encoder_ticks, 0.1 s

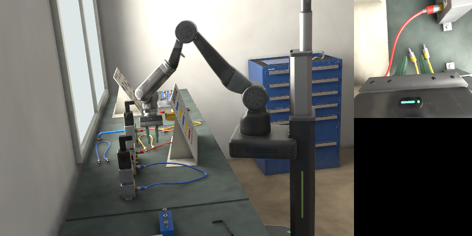R joints -11 50 83 27 54 -115, 544 120 42, -12 36 -93, 95 32 0, 30. Torso joints 504. Base. Camera -164 1883 678, 30 -92 -27, -95 -29 -8
1923,2613,2988,2359,2663,741,30,504,0,0,2048

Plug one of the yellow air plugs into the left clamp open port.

1925,2639,2987,2371,2644,725,30,504,0,0,2048
